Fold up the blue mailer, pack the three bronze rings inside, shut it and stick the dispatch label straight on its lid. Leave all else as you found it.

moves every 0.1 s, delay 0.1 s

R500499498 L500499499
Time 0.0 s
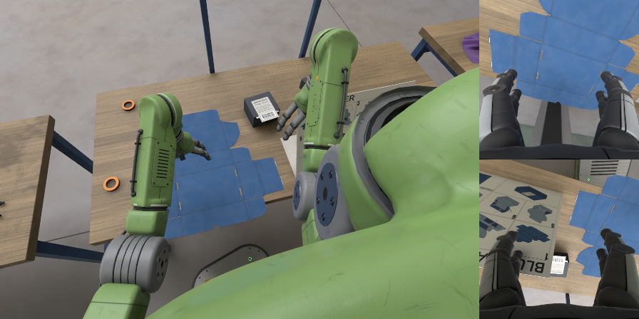C562 R549642356500600500412500452126t518426647i518574647m482574647r482426647e540607284 L457663332500600500588500547126t518574647i518426647m482426647r482574647e453616257

B497503497
R499499499 B491512489
L499499497 B482525477
B474537466
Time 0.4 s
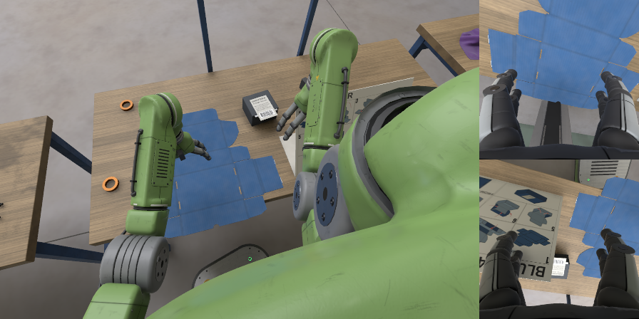C563 R549643354500600499412499452126t518426647i518574647m482574647r482426647e538607281 L456663331500600499588501547126t518574647i518426647m482426647r482574647e451616253

B468545458
B465550454
L499499497 B464552452
B466550454
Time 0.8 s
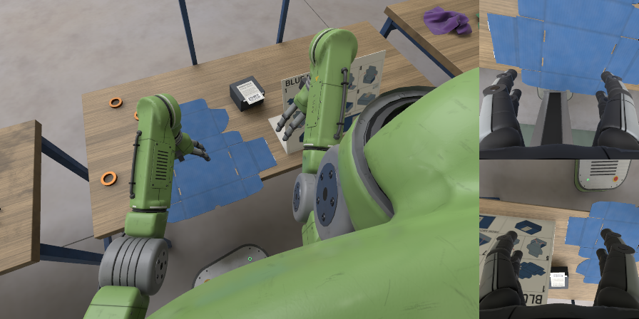C562 R549642356500600500412500452126t518426647i518574647m482574647r482426647e539607286 L457662332500600501588500547126t518574647i518426647m482426647r482574647e452616258

B470543459
B476534468
B483523478
B492511490
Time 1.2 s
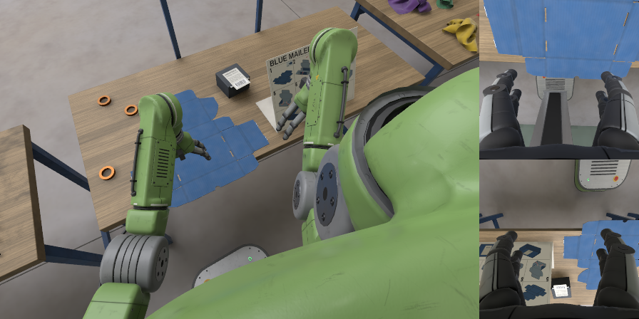C562 R550642357500600500412500453126t518426647i518574647m482574647r482426647e540607286 L457663333500600500588500547126t518574647i518426647m482426647r482574647e453616259

hold
hold
R502502503
hold
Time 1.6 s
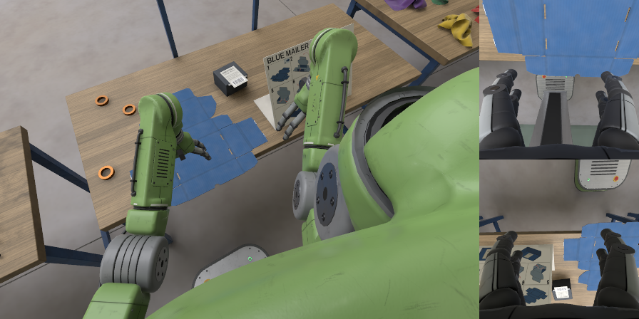C562 R549643356500600500412500452126t518426647i518574647m482574647r482426647e540607284 L457663332500600500588500547126t518574647i518426647m482426647r482574647e452616257

hold
hold
hold
hold
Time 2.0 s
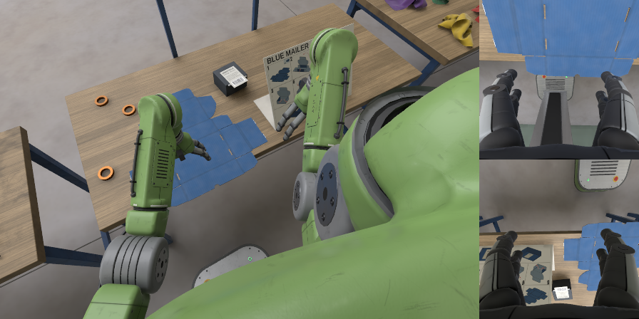C562 R549642356500600500412500452126t518426647i518574647m482574647r482426647e540607285 L457663332500600500588500547126t518574647i518426647m482426647r482574647e453616257

hold
hold
R500503499e500503500 L500503499e500503500
R499508497e500509500 L499508498e500509500
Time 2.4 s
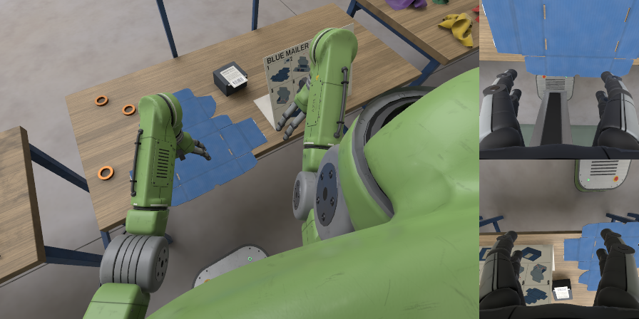C562 R549643356500600500412500452126t518426647i518574647m482574647r482426647e540607284 L457663332500600500588500547126t518574647i518426647m482426647r482574647e452616256

R499515497e500517500 L499515497e500517500
R499521498e500522501 L499521498e500522500
R500527499e500527501 L500527499e500525500
R500528499e500528500 L500529500e500526500
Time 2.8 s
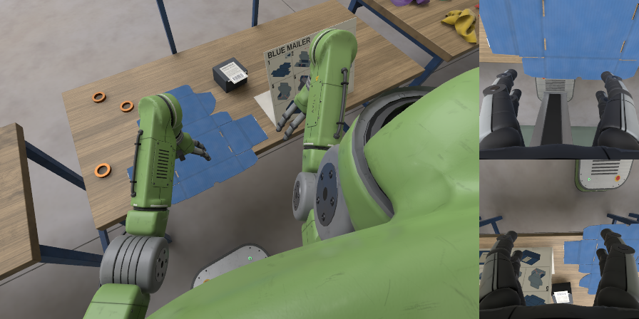C562 R549643356500600500412500453126t518426647i518574647m482574647r482426647e540608285 L457664332500600500588500547126t518574647i518426647m482426647r482574647e453616257

R500526499e500527500 L500527499e500526500
R500524499e500525501 L500524499e500525500
R500522498e500523501 L500522498e500523500
R499520498e500522500 L500520498e500522501
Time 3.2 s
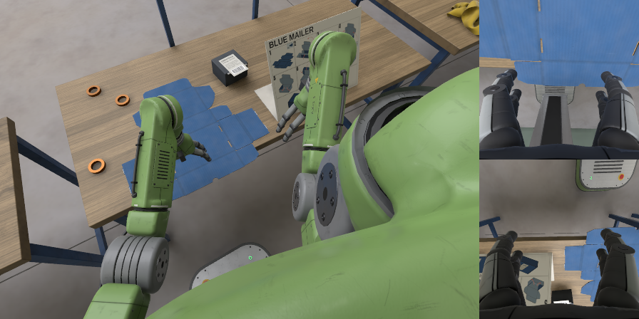C562 R549644356500600500412500452126t518426647i518574647m482574647r482426647e540609284 L457665332500600500588500547126t518574647i518426647m482426647r482574647e453617256

R499521498e500522500 L499520499e500522501
R499522499e500523501 L499522499e500523501
R500522499e500522501 L499522499e500523500
R500521499e500522501 L500521499e500522500
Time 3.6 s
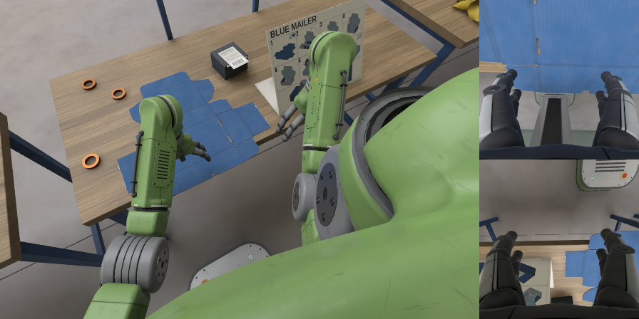C562 R549644356500600500412500452126t518426647i518574647m482574647r482426647e540609284 L457664332500600500588500547126t518574647i518426647m482426647r482574647e453617257

R500517498e500519500 L500517499e500520501
R500511499e501514501 L500512498e501516501
Re500505501
R500500499e500501501 Le500502501
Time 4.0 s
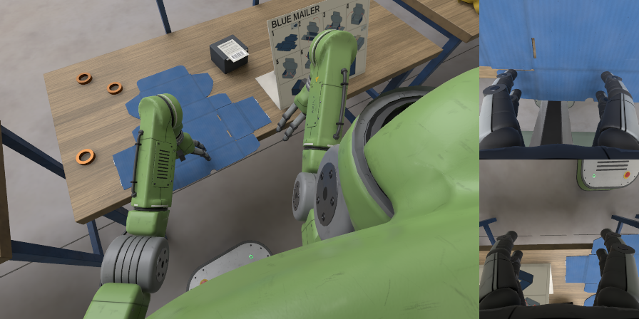C562 R549643356500600500412500452126t518426647i518574647m482574647r482426647e540608285 L457663332500600500588500547126t518574647i518426647m482426647r482574647e453617257

hold
hold
hold
R496496519509480497500t500503500i500497500m500497500r500503500 L483485538519505503500
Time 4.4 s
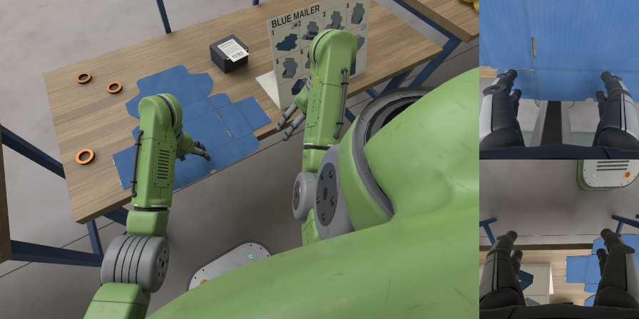C562 R549643356500600500412500452126t518426647i518574647m482574647r482426647e540608285 L457663332500600500588500547126t518574647i518426647m482426647r482574647e453617257

R493492542519461493500t500509500i500491500m500491500r500509500 L464468576538509508500
R498484561526456485500t500512500i500488500m500488500r500512500 L443450587546507516500
R509475571530461477500t500510500i500489500m500489500r500511500 L428441575544500523500
R524460571533470468500t500507500i500489500m500489500r500511500 L417432555539495529500
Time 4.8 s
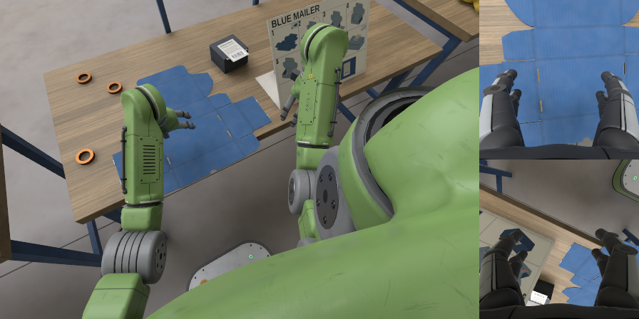C562 R550637379511594533452534419107t518438647i518562647m482562647r482439647e539617292 L436646364483584552592495538126t518574647i518426647m482426647r482574647e449621260

R536446566534478461500t500505500i500489500m500489500r500511500 L413425537534492534500
R545430553531486454500t500505500i500489500m500489500r500511500 L415416518529490538500
R548417541529492449500t500506500i500489500m500489500r500511500 L419409504526489543500
R543409527526497447500t500507500i500489500m500489500r500511500 L428400492523489548500
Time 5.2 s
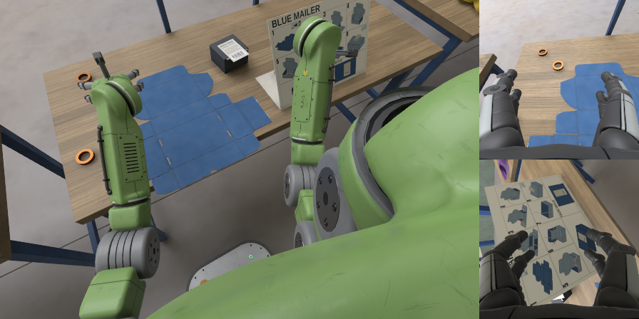C562 R566615402541561568500574433090t518444647i518550647m482550647r482450647e539621296 L405617376449545573585517549126t518574647i518426647m482426647r482574647e446622261

R533407515522500447500t500508500i500489500m500489500r500511500 L440395483520489552500
R517405504518502446500t500509500i500489500m500489500r500511500 L460392477515491555500
R502404497516503445500t500509500i500495500m500495500r500505500 L480396475511494557500
R481408494514502443500t500509500i500495500m500495500r500505500 L506407480506499558500
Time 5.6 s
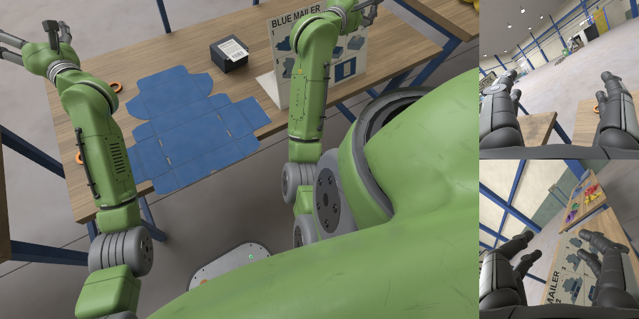C562 R578571408563492577563564455065t518456647i518537647m482537647r482463647e538623299 L383568368432473568545558568126t518574647i518426647m482426647r482574647e441623261

R462415493511500443500t500509500 L531425489501505557500
R440430495509497445500t500503500i500492499m500492499r500508499 L555451500496515552500
R424443497507494446500t500501500i500499500m500499500r500501500 L570472507492523548500
R405461497507488449500t500503500 L567502510483520547500
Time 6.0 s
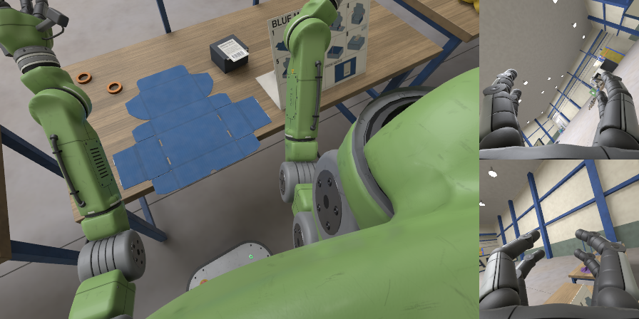C562 R559542407540447575591514461053t518463647i518532647m482532647r482468647e537624299 L399546368471441575509577564126t518574647i518426647m482426647r482574647e439622258

R391474494507482450500 L555529513475510549500
R384493490506481449500i500501500m500501500r500499500 L533555515468500549500
R387507485506485448500 L511569514465494546500
R400526486505491446500 L487582506461489542500
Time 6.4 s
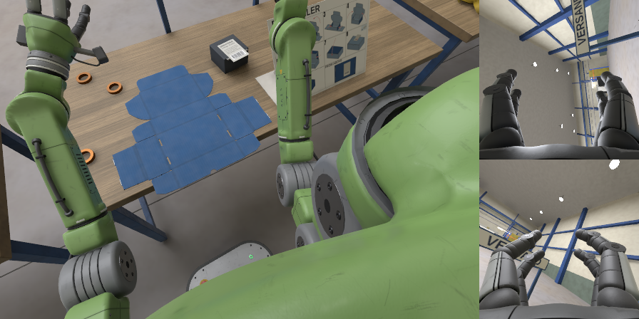C562 R508535404473435571581445480052t518466647i518534647m482534647r482466647e534618296 L420564375512475596452583528126t518574647i518426647m482426647r482574647e439612250

R416541491504497445500 L470587496458485538500
R434557498502503443500 L457588478454483533500
R450566502501506443500 L452585461451483528500e501497495
R467575505499508442500e498494497 L458580440449486520500e501500495
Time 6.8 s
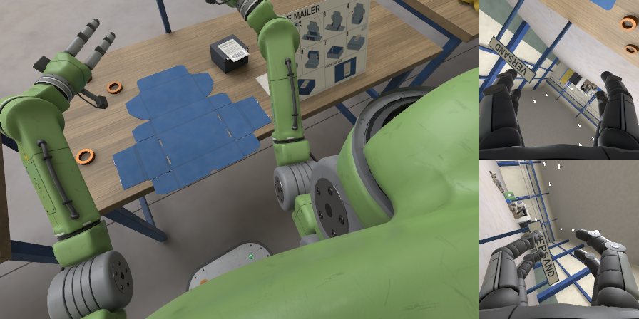C562 R478556403436470571519405477052t518466647i518534647m482534647r482466647e532614293 L404602368489538592418549470126t518574647i518426647m482426647r482574647e440609246

R481580507497508443500 L472573426449489512500e501503497
R496581505495508444500e497497500 L502559444456495504500e503500505
R507580499492507445500 L536541482469501498500
R515578487489503446500 L558529507477504494500
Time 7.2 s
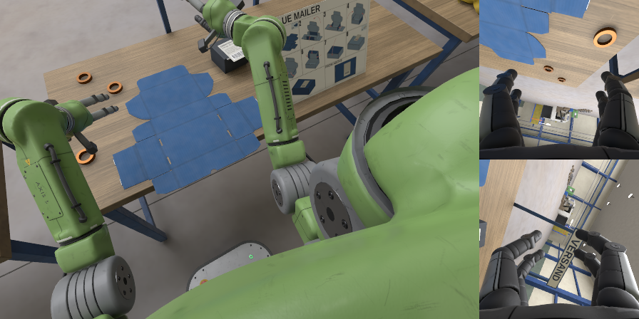C562 R475591405442526578443419484052t518466647i518534647m482534647r482466647e531613292 L402628347477580555418514445126t518574647i518426647m482426647r482574647e441609247

R518577474485498446500 L567525513479505493500
R513571455481489449500e493494496 L567524511480505492500e506489519
R505563440477480454500 L566524510481505492500
R499544455475487477500e491496509 L565525509481505492500
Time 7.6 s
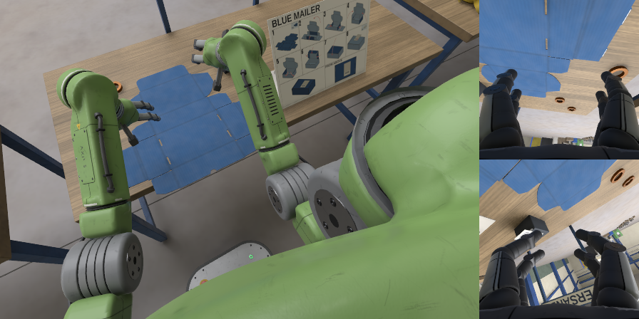C562 R481619391467570564406467489052t518466647i518534647m482534647r482466647e529611289 L425638350486593534416507447126t518574647i518426647m482426647r482574647e444605255

R495524488474505506500e493494523 L565524509481505493500e508490522
R494516510475521525500 L565525508481505493500
R496516513477527532500 L565523508482504493500
R499518509479529532500 L547516504487502495500
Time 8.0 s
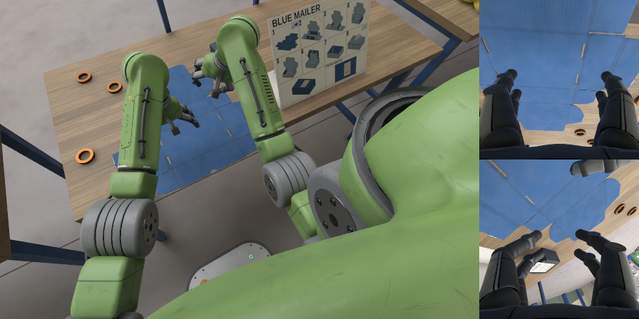C562 R479630386464584540410457510052t518466647i518534647m482534647r482466647e527609295 L452648353496600508413501451126t518574647i518426647m482426647r482574647e452598269

R499515507480529530500e506504500 L522506500e507488513
R497513507478529527500
R494512510475530525500
R492510513472530522500 L498501498
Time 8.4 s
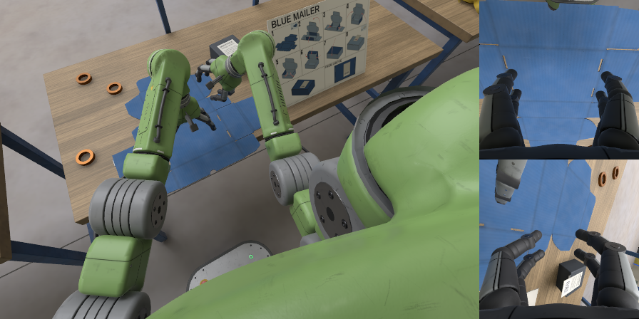C562 R477638391444576533454438564052t518466647i518534647m482534647r482466647e530610297 L461652353499600500412500452126t518574647i518426647m482426647r482574647e455594277

R491507514470529520500
R490504512469527518500
R490501510467526517500
R490498506466525517500
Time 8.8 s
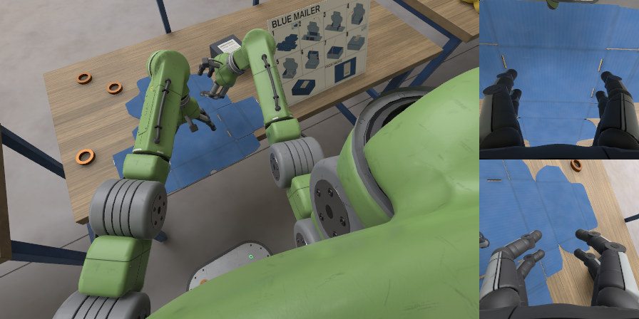C562 R474641395436573525494463593052t518466647i518534647m482534647r482466647e530607303 L461652353500600500412500452126t518574647i518426647m482426647r482574647e455594276

R490497503464525518500
R493498499464524520500
R496498497465523522500
R500500495466521523500e508507504
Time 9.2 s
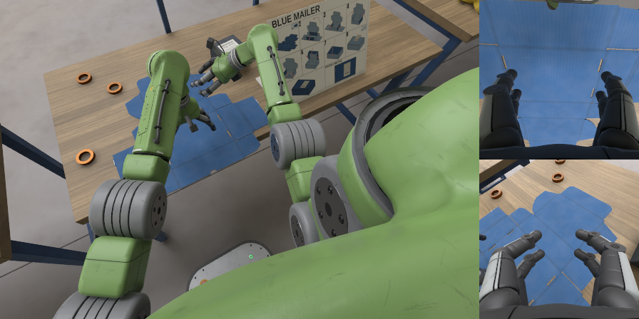C562 R470640396424564514531516594052t518466647i518534647m482534647r482466647e530601311 L461652353500600500412500452126t518574647i518426647m482426647r482574647e455594276

R503500495467520525500e509513500
R505501496468520526500
R506499498469519526500e509515494 Le500498502
R505500501468518526500
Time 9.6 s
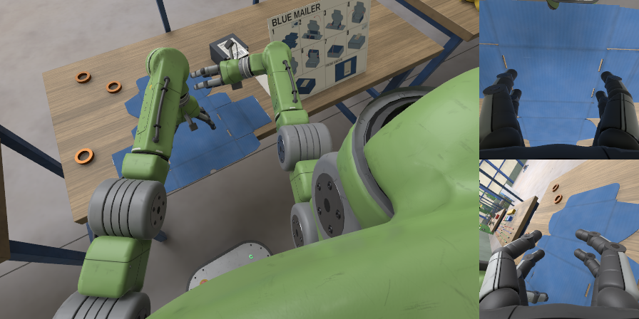C562 R471638395409540514539568563052t518466647i518534647m482534647r482466647e533603310 L461651353500600500412500452126t518574647i518426647m482426647r482574647e455593276

R503501504467517526500
R502501504475512519500
R500500501489505508500
hold
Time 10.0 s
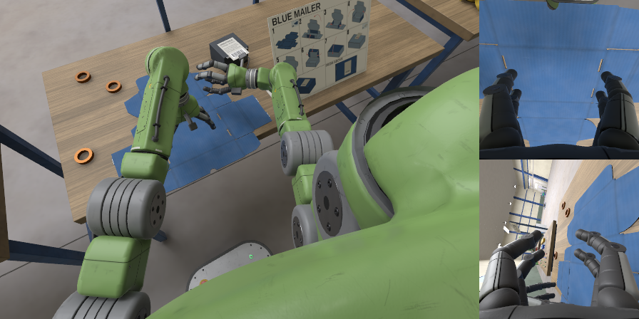C562 R472637397404517522522595523052t518466647i518534647m482534647r482466647e536607309 L461650353500600500412500452126t518574647i518426647m482426647r482574647e455592276

R499499498500500500500
hold
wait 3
R499498497 L499499498
hold
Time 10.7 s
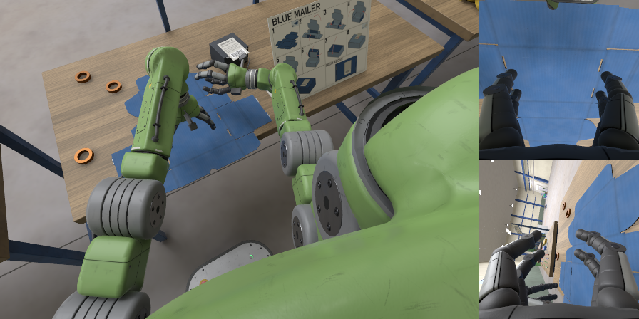C562 R472637397404517522522595523052t518466647i518534647m482534647r482466647e536607309 L461650353500600500412500452126t518574647i518426647m482426647r482574647e455592276

hold
hold
L500511498
L500523497
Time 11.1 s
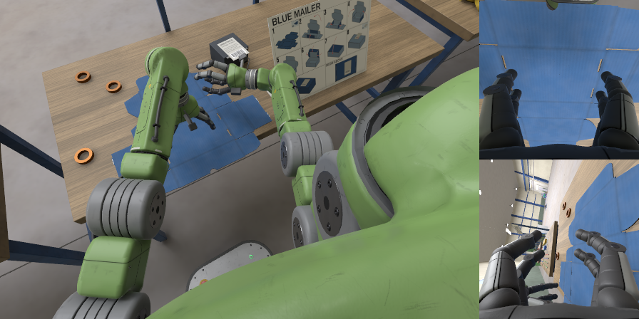C562 R472637397404517522522595523052t518466647i518534647m482534647r482466647e536607309 L461650353500600501412500452126t518574647i518426647m482426647r482574647e455592276

L500531495
L500529496500501500500
L500526497
L500520499
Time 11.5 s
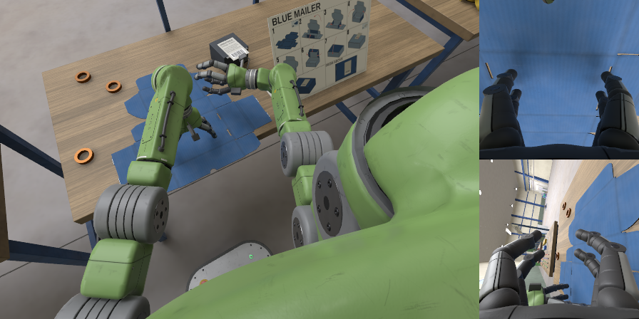C562 R472637397404517522522595523052t518466647i518534647m482534647r482466647e536607309 L461664352500600500412500453126t518574647i518426647m482426647r482574647e455599275

L500515498
L499510497
L498507491
L496507484
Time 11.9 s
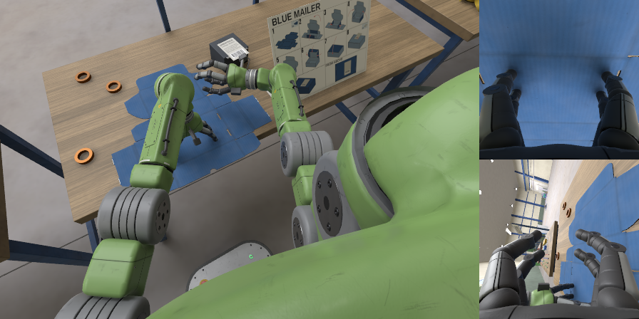C562 R472637397404517522522595523052t518466647i518534647m482534647r482466647e535607309 L461667352500600501412500453126t518574646i518425646m482425646r482574646e455601275

L494507477
L492507472i500502501
L490507468i500503501m500502501
L489507467t501498501m500503502
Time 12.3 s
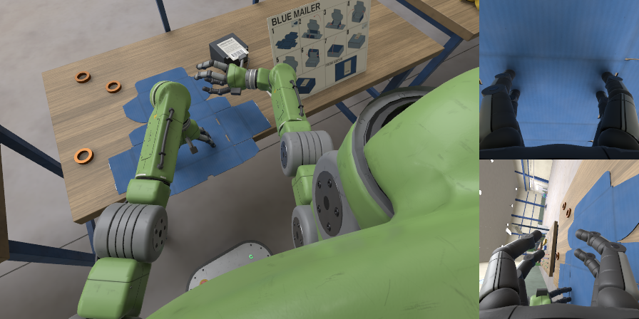C562 R471637397404517521522595523052t518466647i518534647m482534647r482466647e535607309 L458667343499600501412500453126t518575646i518423645m482424646r482574646e453604265

L487507467i500505502m500504502
L487507469m500505502
L486507470i500506502
L485507472m500505501
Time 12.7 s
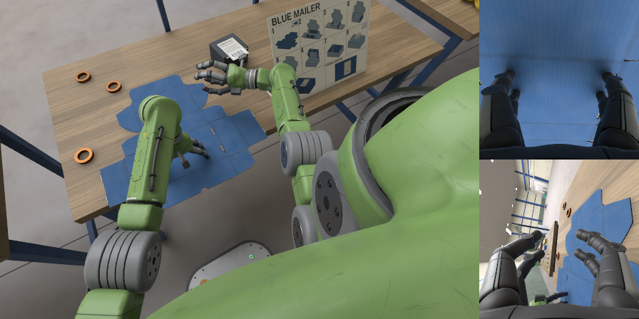C562 R471637397404517521522595523052t518466647i518534647m482534647r482466647e535607309 L453667333499600501412500453126t518575646i518424645m482424646r482574646e451606255

L485507475t501497501i500506503r500499501
L485507479i500506503m500506502
L487507482i500507503
L489507485t501497501r500499500
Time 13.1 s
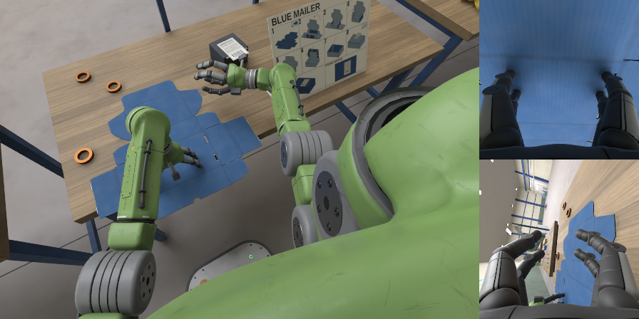C562 R471637397404517521522595523052t518466647i518534647m482534647r482466647e535607309 L449667326499600501412500453126t518574646i518424646m482425646r482574647e450607249

Li500508503m500505502
L496507493i500508503
Li500508503
Li500509503
R499501499 Lm500506503
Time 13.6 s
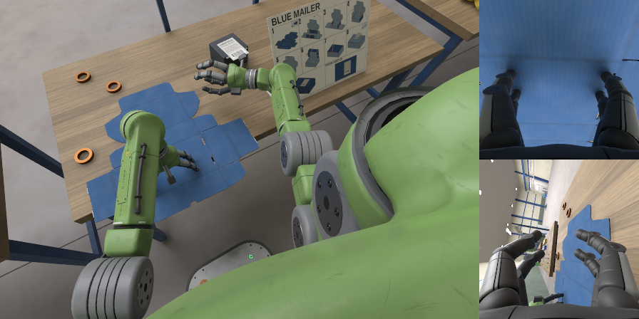C562 R471637397404517522522595523052t518466647i518534647m482534647r482466647e535607309 L447667324499600501412500453126t519573647i518425646m482425646r482573647e449607246

R500506499 L499506495503500501500
R500512500500501500500 L499505494506499503500r500501500
R500516500 L500504493509499505500i500508503
R500517501500501500500 L500504493511500506500
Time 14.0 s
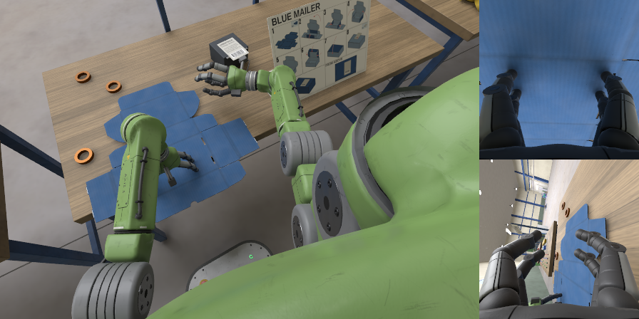C562 R472641398404517522522595523052t518466647i518534647m482534647r482466647e535608310 L447667324496600507412500453126t519573647i518426647m482426647r482573647e450609241

R501516501 L500504493513500507500t500499501
R501515500500501500500 L500504494513500507500i500506502m500504501
R500509500 L500504495511500506500
R500504499501501499500 L500504496509500505500m500502500
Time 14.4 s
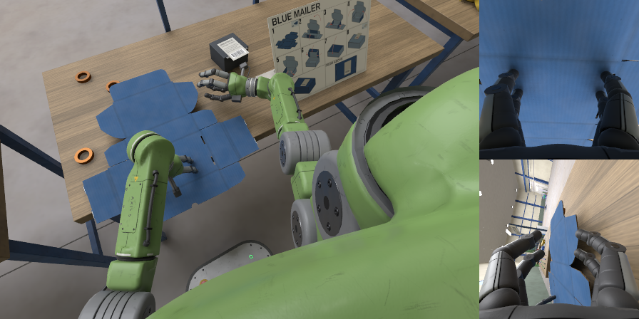C562 R472648398404517523522595522052t518466647i518534647m482534647r482466647e535610312 L447667323488596524412500453126t519573647i518429648m482429648r482574647e451613230

L499503497505500503500i500503501
R499500499 Lm500501500
Li500502501m500499500
Lt501500500i500501501
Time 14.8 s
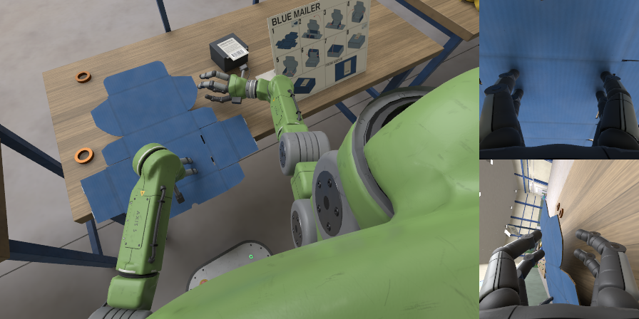C562 R472648398404517524523594523052t518466647i518534647m482534647r482466647e535610311 L447667323484594530412500453126t518573647i518429648m482429648r482574647e451614227

Lt501500500
Lt500500499i500501500m500498499
R493500496500497500500 Li500501500
R480501490499491500500 Lt500501500i500500499m500498499
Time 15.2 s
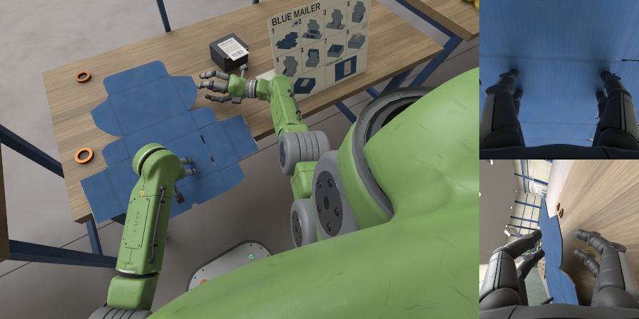C562 R471648398404517522523595523052t518466647i518534647m482534647r482466647e535610312 L447667323484594530412500453126t519573646i518428647m482428647r482574647e451614227

R470501485499485500500 Li500499500r500500499
R466500484500483500500 Li500499500
R465499483500482500500 Li500499500
R464499483500482500500 Lt500501499
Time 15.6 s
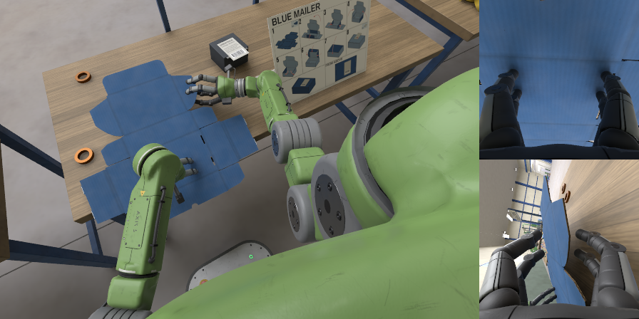C562 R460649392402517504518595527052t518466647i518534647m482534647r482466647e532609318 L447667322484594530412500453126t519574647i518428647m482426647r482574646e451614227

R472497486500486500500 L499497500502500501500i500498499m500499500
R487494491500493500500 L499487502504500502500t499501499r500500501
R498493496 L495480511510500505500
R502495497 L490478524517501509500
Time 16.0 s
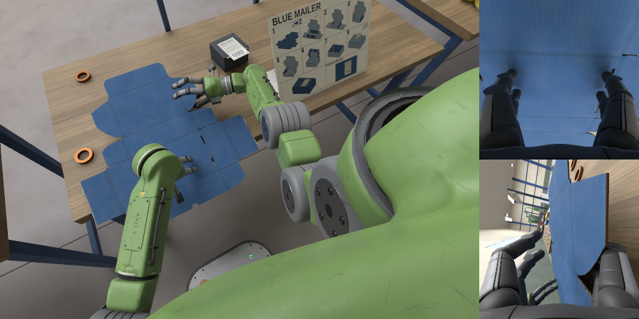C562 R451647387402517488513595529052t518466647i518534647m482534647r482466647e527605325 L447663324481591536412500453126t518575646i518426647m482425646r482575646e451614225

R502498497502499500500 L488487527519501510500m500501500
R501500495504498499500 L491499520516501509500
R501501494505498499500 L495511510512501507500
R502501493506498499500 L498517503510500505500
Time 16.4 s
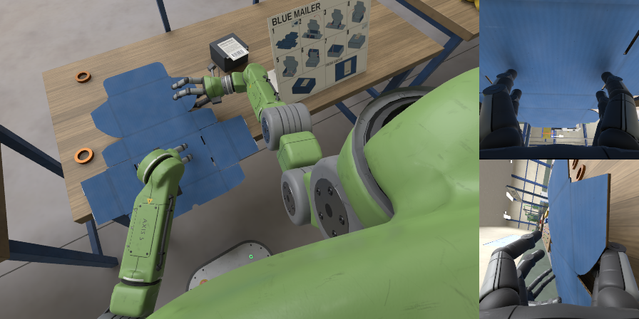C562 R451647386403518487513594532052t518466647i518534647m482534647r482466647e526605325 L443661333472580553411500454126t518575646i518426646m482426647r482574647e451617224

R502501492506497500500 L500515499507500503500t501499501
R502500492506497500500
R501502494504498499500i500499499m500497499 L499510498
R500501497502499499500m500496499
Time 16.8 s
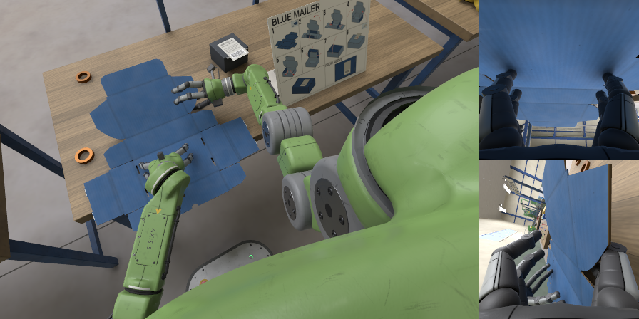C562 R452648384403520485512591540053t518466647i518535647m482537647r482466647e526606324 L442663335469574560411500454126t517576646i518426646m482426647r482574647e450620221

Lt502496502i500501501
R500499499m500495499
Ri500498500m500494499 Lt503495502
R501497496503497501500 L499511498
R502493489509493502500i500497500m500493499e501507495 L499515499499500501500t503495501i500502501e500501499
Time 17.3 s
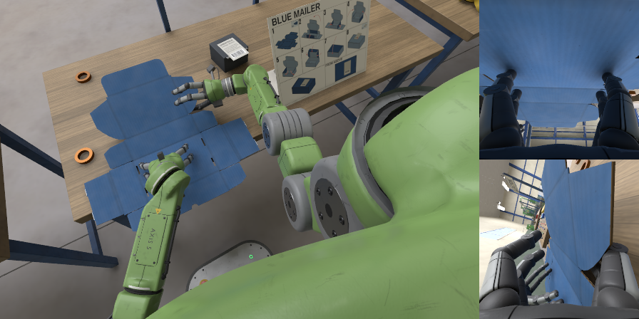C562 R452648384403521485512590542053t518466647i518535646m482537647r482466647e527606323 L442663335469574560411500454126t517576646i518425646m482426647r482574647e450620221

R505491482514489503500 L499517499498500502500e500504502
R508491477518487504500m500492499 Lt503494502
R511492474521485506500m500492499 Li500503501
R513496473522483507500m500492499 Lt502493502
